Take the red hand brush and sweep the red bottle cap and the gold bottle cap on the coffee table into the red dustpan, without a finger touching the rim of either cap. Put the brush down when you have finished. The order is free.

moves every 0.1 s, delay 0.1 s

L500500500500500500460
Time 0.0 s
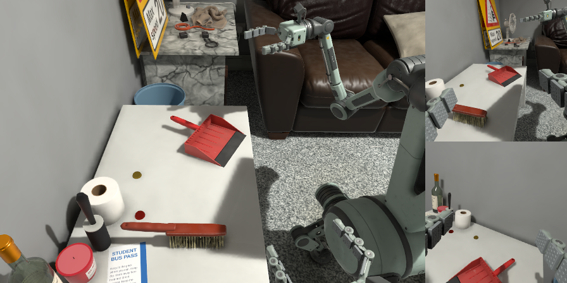C542 R529600479406509466466503594116e625669494 L537619323468507595594486532116e631655264

L498501504498499502460
L494503510496499505460
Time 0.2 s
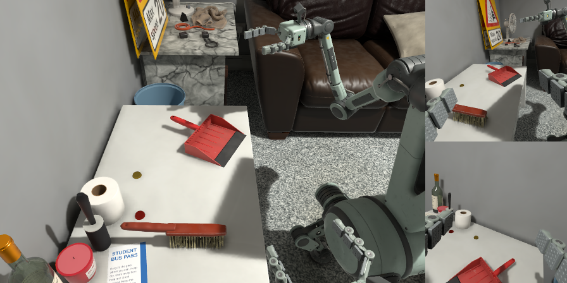C542 R529600479406509466466503594116e625669494 L537619324468508594594488533116e631655264

L490506516494498508500
L487508521491497511460
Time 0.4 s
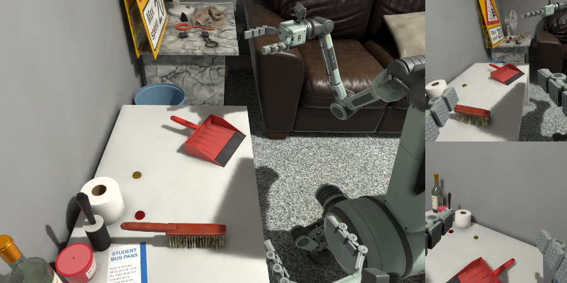C542 R529600479406509466466503594116e625669494 L535620326467509594594493534109e630655265

L486508524489497512460
L484509524489497513466
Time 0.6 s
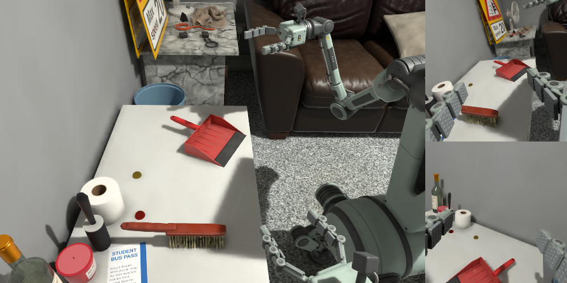C542 R529600479406509466466503594116e625669494 L531622333463514592593507536076e627656266

L484510524488497513500
L484509523487497513500
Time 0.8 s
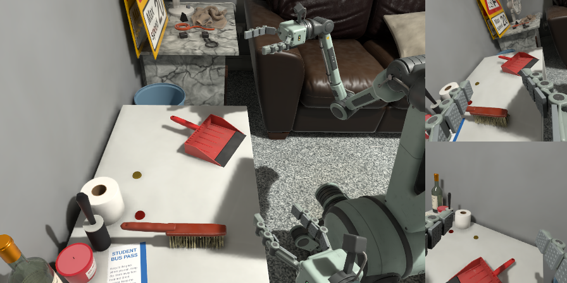C542 R529600479406509466466503594116e625669494 L529624337461517590591516537076e626656267

L484509522487498513500
L484510521487498513500
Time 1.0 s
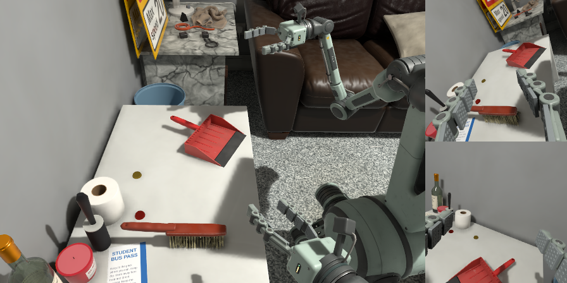C542 R529600479406509466466503594116e625669494 L524626343456523587588532536056e621656269

L484510521487498512500
L485509520487499512500
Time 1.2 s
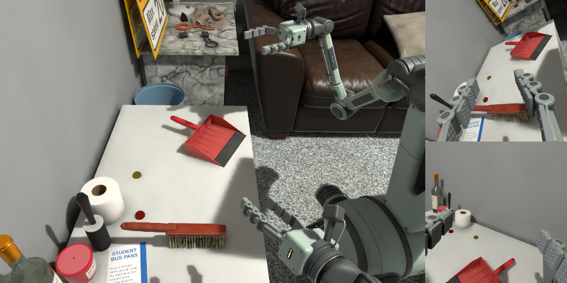C542 R529600479406509466466503594116e625669494 L521628348453527584584544533056e618656271

L485509518486499512500
L484509517486499511500
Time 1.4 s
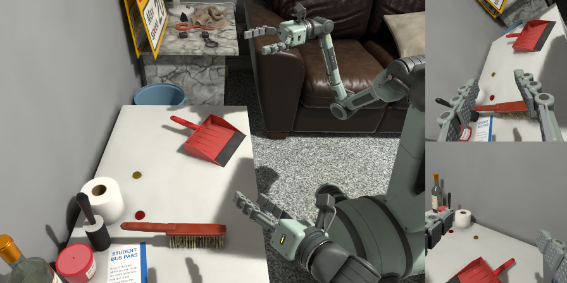C542 R529600479406509466466503594116e625669494 L517631352449531580579555528056e614655273

L484509517486500511500
L484510516486500511500
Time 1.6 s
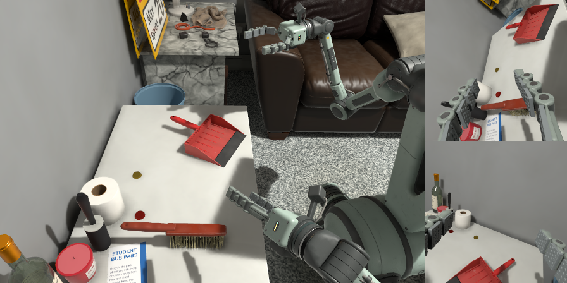C542 R529600479406509466466503594116e625669494 L514633356447535577574564522056e610655274

L485510515485501511500
L485509513485501510500
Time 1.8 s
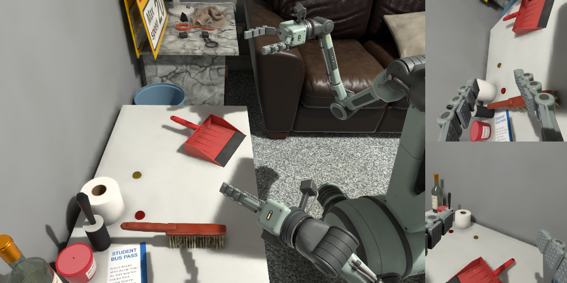C542 R529600479406509466466503594116e625669494 L510635360444539573568572513056e607654276

L484509513485501510500
L484509512485501510500
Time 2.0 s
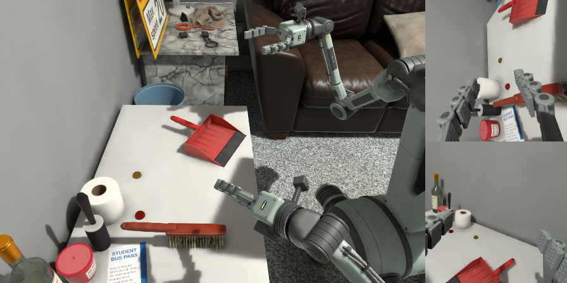C542 R529600479406509466466503594116e625669494 L507637363442543569562578504056e603652278

L485509511485502509500
L485509510484502509500
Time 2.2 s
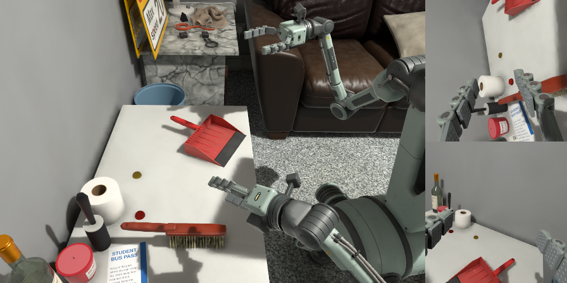C542 R529600479406509466466503594116e625669494 L503639365439546565557582494056e600651280

L485509509484502508500
L485509508484503508500
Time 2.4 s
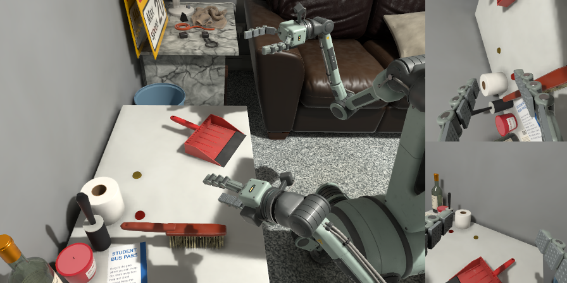C542 R529600479406509466466503594116e625669494 L501641367438549561552584485056e598650281

L485509508484503508500
L485510507484503507500
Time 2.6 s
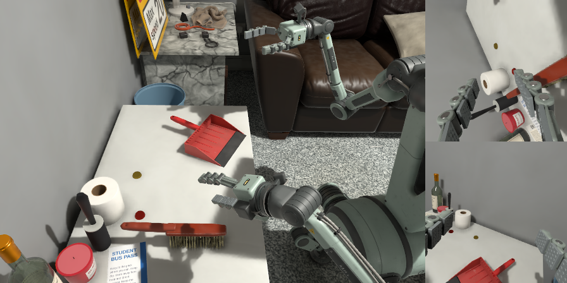C542 R529600479406509466466503594116e625669494 L496643369435553555545584471056e593648285

L485509506484503506500
L485509504484504506500
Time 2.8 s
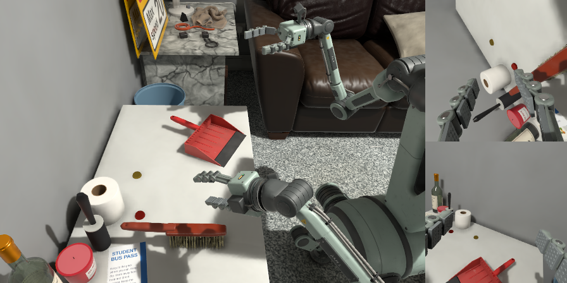C542 R529600479406509466466503594116e625669494 L493645370434557549540582459056e590645287

L485509504483504506500
L485509503483504506500
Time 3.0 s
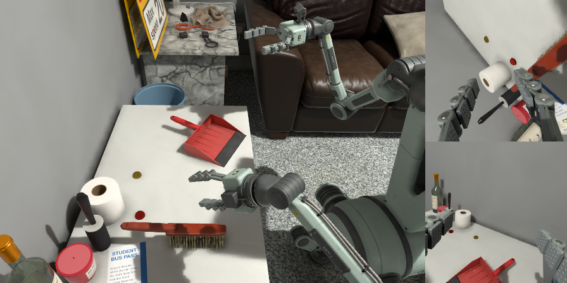C542 R529600479406509466466503594116e625669494 L490647371433559546536579451056e588644288

L486509503484505505500
L486509501484505505500
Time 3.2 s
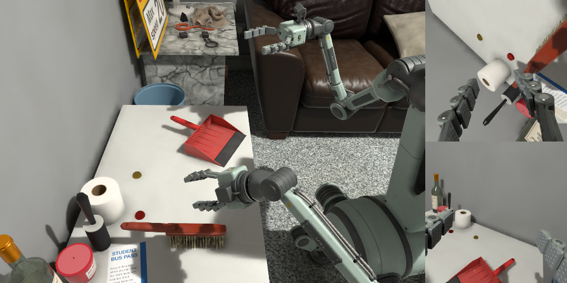C542 R529600479406509466466503594116e625669494 L486649372432562539529572437056e584641291

L485509500483505505500
L485509499483505504500
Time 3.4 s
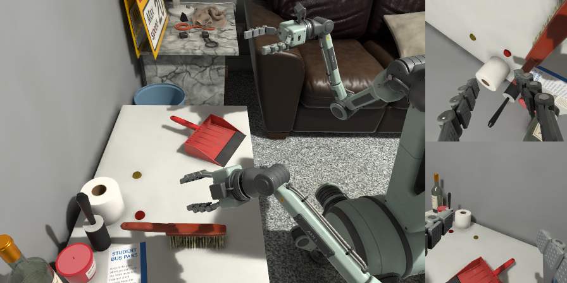C542 R529600479406509466466503594116e625669494 L484651372431564535525566429056e583640292

L485509499483505503500e488484509
L486509498483505503500
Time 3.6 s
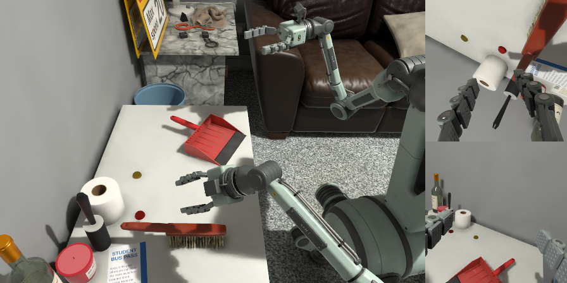C542 R529600479406509466466503594116e625669494 L480653372431566529520557420056e580637294

L486509497483505502500
L486509495483505502500
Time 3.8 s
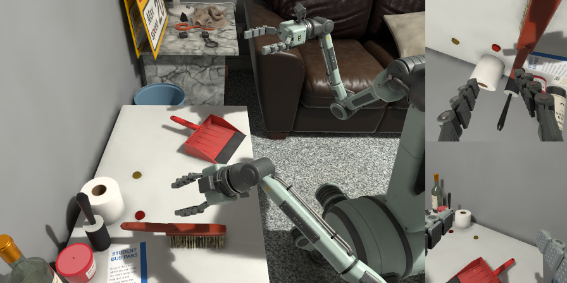C542 R529600479406509466466503594116e625669494 L477655371430568523516546413056e578633297

L485508495483506502500
L486509494483506501500
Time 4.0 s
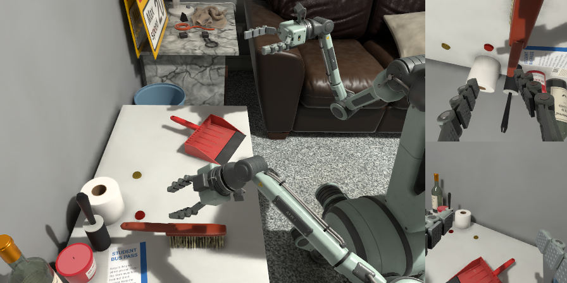C542 R529600479406509466466503594116e625669494 L473658370430570516510531406056e574630301

L486509493483506500500
L486509492484506500500
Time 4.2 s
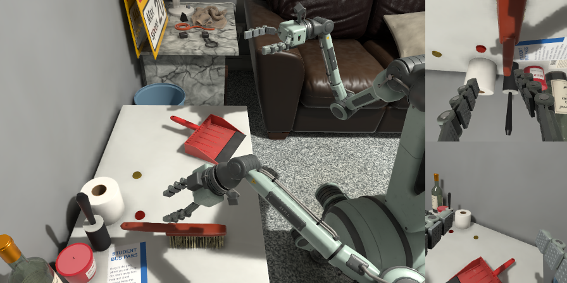C542 R529600479406509466466503594116e625669494 L471659369430571511507522403056e573628302

L488508493486506500500
L490506494488505500500
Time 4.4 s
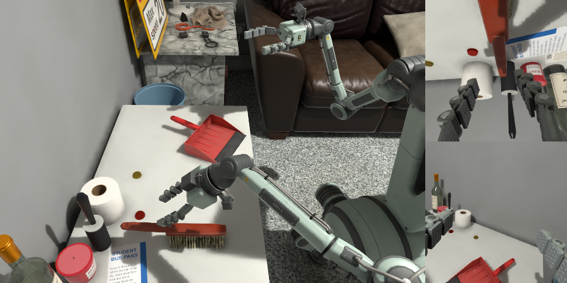C542 R529600479406509466466503594116e625669494 L467662367431572505501507400056e571625306

L493503496492503500500
hold
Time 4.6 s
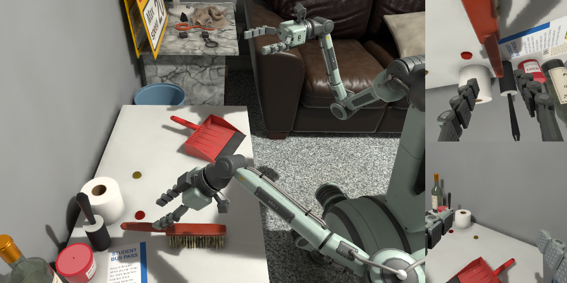C542 R529600479406509466466503594116e625669494 L465662366431573502498501400056e570624308

hold
hold
hold
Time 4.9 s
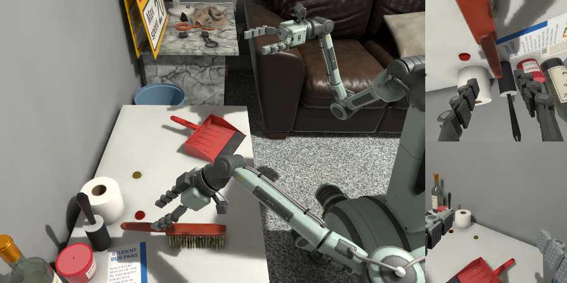C542 R529600479406509466466503594116e625669494 L465662366431573501498500400056e570624308

L496509500
L492518500
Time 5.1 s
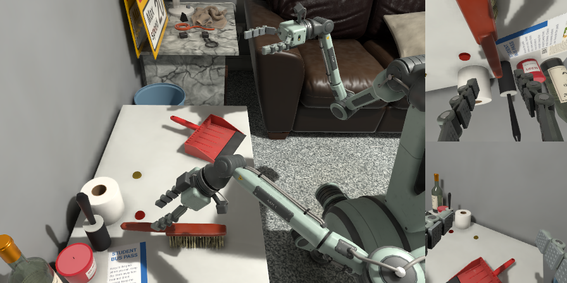C542 R529600479406509466466503594116e625669494 L465663366431572501498500400056e570624308

L490524500e498505510
L490523500
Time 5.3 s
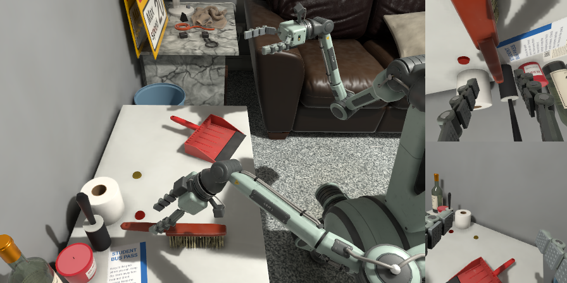C542 R529600479406509466466503594116e625669494 L463668366431573501498501400056e570626310

L491519501
L493516500
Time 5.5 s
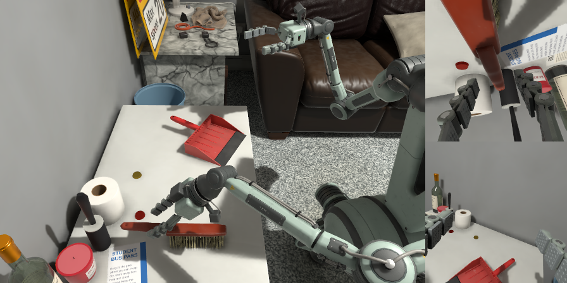C542 R529600479406509466466503594116e625669494 L461673366431573501498501400056e570627312

L494513500
L496510500
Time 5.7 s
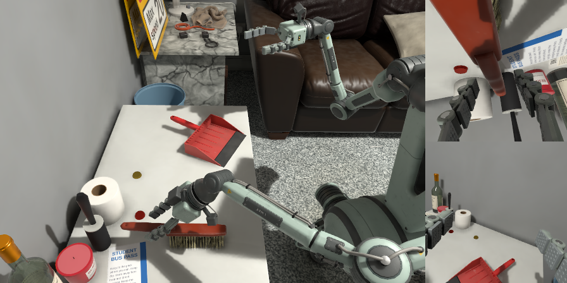C542 R529600479406509466466503594116e625669494 L459676366431573501498500400056e570628314

L498505500
hold
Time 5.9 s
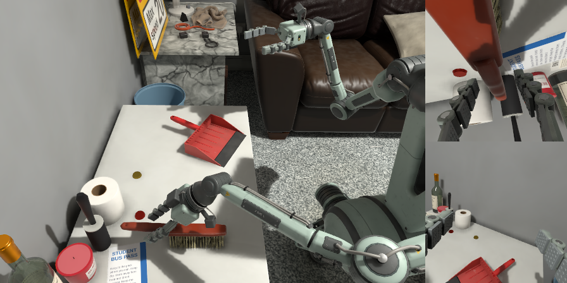C542 R529600479406509466466503594116e625669494 L458678366431573501499500400056e570629316

hold
L500500500500500500460
L500500500500500500460
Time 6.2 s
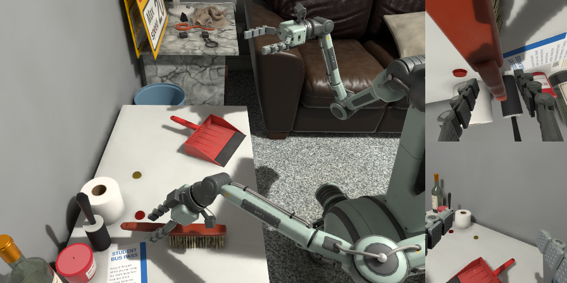C542 R529600479406509466466503594116e625669494 L458678366431573501498500400056e570629316

L500500500500500500460
hold
hold
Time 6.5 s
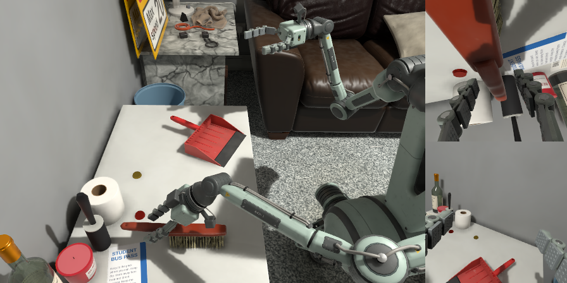C542 R529600479406509466466503594116e625669494 L458678366431572501498500400053e570629316

L500500500500500500460
L500500500500500500460
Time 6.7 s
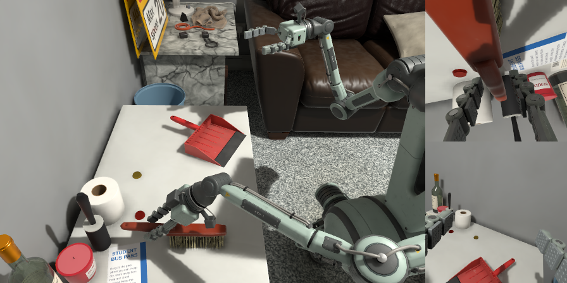C542 R529600479406509466466503594116e625669494 L458678366431573501498500400029e570629316

L500500500500500500471
hold
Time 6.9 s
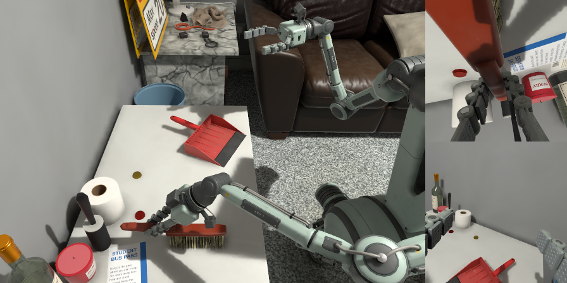C542 R529600479406509466466503594116e625669494 L458678366431572501498500400021e570629316

hold
hold
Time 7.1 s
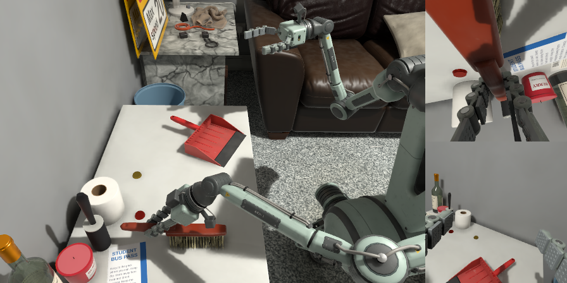C542 R529600479406509466466503594116e625669494 L458678366431572501498500400021e570629316

hold
L502492501500503500500
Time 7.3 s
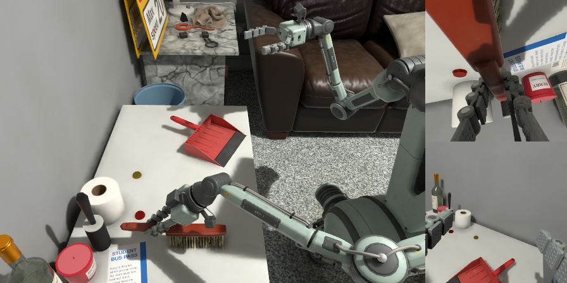C542 R529600479406509466466503594116e625669494 L458678366431572501498500400021e570629316

L505486502500507500500
L507483503500511499500
